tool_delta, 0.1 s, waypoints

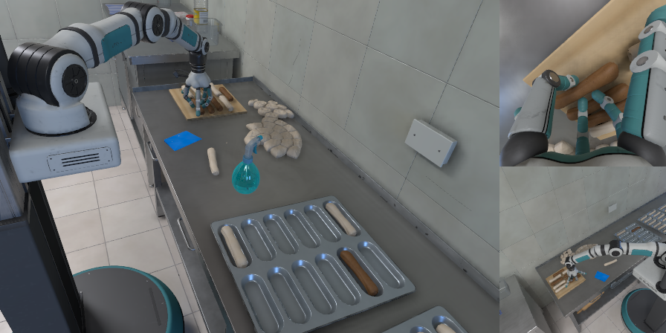R -168 677 1391, 0 100 0, 91 0 41, 32, tips 0 -24 147, 111 -36 131, 14 19 147, -14 19 147, -108 -35 133. Base. Camera 1467, 5 58 81, 100 -8 0

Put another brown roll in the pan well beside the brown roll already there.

R500500500500500500496t500503500i502500498m498497500r502497500l496499496 B501501500
